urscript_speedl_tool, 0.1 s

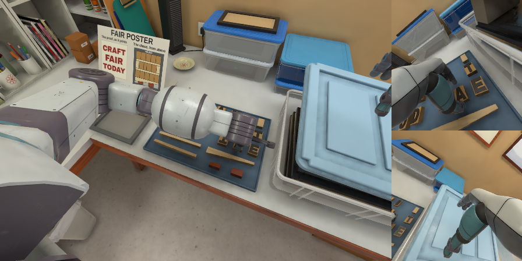R 421 266 320, 0 100 0, 50 0 87, 119, tips 21 -14 152, 30 130 154, 6 130 155. L 185 627 419, 0 100 1, -33 2 -95, 37, tips 21 -19 153, 22 -97 155, 9 -54 93. Camera 1464, 0 80 60, 100 0 0

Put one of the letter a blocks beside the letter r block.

speedl(in_tool([0.000, 0.000, 0.000, 0.00, 0.00, 0.00]), a=5) # right
rq_move(0) # right
set_thumb([0.000, 0.000, 0.000]) # right
set_index([0.000, 0.000, 0.000]) # right
set_middle([0.000, 0.000, 0.000]) # right
speedl(in_tool([0.002, 0.002, 0.058, 0.00, 0.00, 0.00]), a=5) # left
rq_move(177) # left
set_thumb([0.000, 0.000, 0.000]) # left
set_index([0.000, 0.000, 0.000]) # left
set_middle([0.000, 0.000, 0.000]) # left
